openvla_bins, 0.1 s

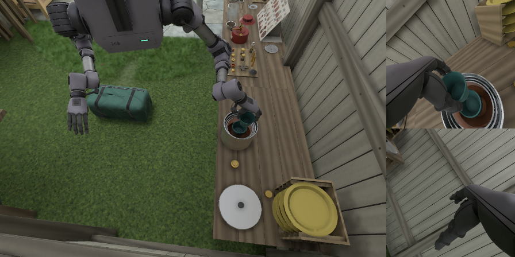R -526 -11 914, -10 89 44, 39 44 -81, 96, tips 15 -12 123, 26 105 124, 5 106 125, -16 106 122, -40 102 103. L 282 -56 983, 2 51 86, -100 -7 7, 72, tips 15 -4 125, 25 -91 125, 5 -92 125, -12 -42 56, -28 -40 51. Base. Camera 1867, -2 -51 -86

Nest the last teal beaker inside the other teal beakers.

128 128 128 128 128 128 255 128 128 128 128 128 128 128 128 128 128 128 128 128 128 128 125 127 130 128 128 128 153 128 128 128 128 128 128 128 128 128 128 128 128 128 128 128 128 128 128
